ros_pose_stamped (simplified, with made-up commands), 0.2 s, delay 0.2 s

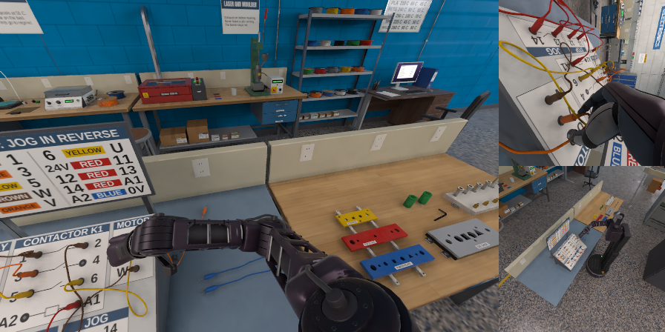R 527 -27 204, 64 -23 -73, 26 96 -7, 15, tips 13 20 105, 13 59 105, 5 37 64, -9 34 55, -18 32 50. Base. Head -43 35. Camera 115 -62 670, 60 -56 -58, -69 -73 0
pose: {position: {x: 0.5267, y: -0.0265, z: 0.2042}, orientation: {x: 0.111, y: 0.923, z: -0.082, w: 0.359}}
gripper: {position: 0.0151}
thumb: {thumb_x: 0.0129, thumb_y: 0.0202, thumb_z: 0.1046}
index: {index_x: 0.0130, index_y: 0.0587, index_z: 0.1055}
middle: {middle_x: 0.0046, middle_y: 0.0371, middle_z: 0.0638}
ring: {ring_x: -0.0087, ring_y: 0.0340, ring_z: 0.0551}
little: {little_x: -0.0178, little_y: 0.0324, little_z: 0.0496}
base: {forward: 0.0000, left: 0.0000, turn_left: 0.000}
head: {pan: -0.755, tilt: 0.612}

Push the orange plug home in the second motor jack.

pose: {position: {x: 0.5305, y: -0.0332, z: 0.1949}, orientation: {x: 0.111, y: 0.923, z: -0.082, w: 0.359}}
gripper: {position: 0.0146}
thumb: {thumb_x: 0.0128, thumb_y: 0.0198, thumb_z: 0.1045}
index: {index_x: 0.0124, index_y: 0.0581, index_z: 0.1054}
middle: {middle_x: 0.0056, middle_y: 0.0371, middle_z: 0.0631}
little: {little_x: -0.0175, little_y: 0.0324, little_z: 0.0498}
head: {pan: -0.752, tilt: 0.613}
